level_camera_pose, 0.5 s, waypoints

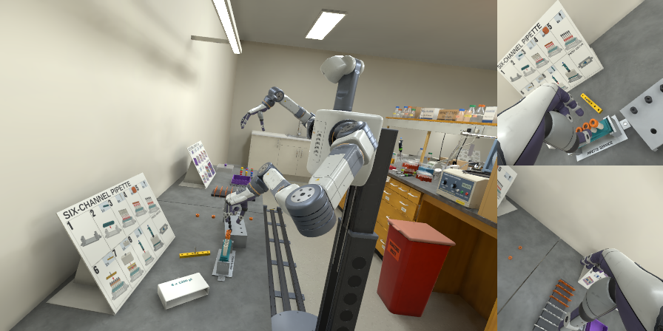R 37 102 1435, 0 100 0, -100 0 -2, 96, tips 15 -12 123, 21 106 124, 4 106 125, -13 107 122, -28 104 102. L -11 411 887, -4 100 -1, 100 4 2, 14, tips 15 -26 124, 15 -68 126, 7 -42 71, -10 -41 64, -21 -39 57. Base. Camera 565, 3 22 98, 99 -12 0
R509526609500600500400500498096t500500500i500500500m500500500r500500500l500500500 L497603472496600499600504502014t500500500i500500500m500500500r500500500l500500500 B500500500

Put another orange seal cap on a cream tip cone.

L509614518498600499598502478013m499499502r500501502l500500502
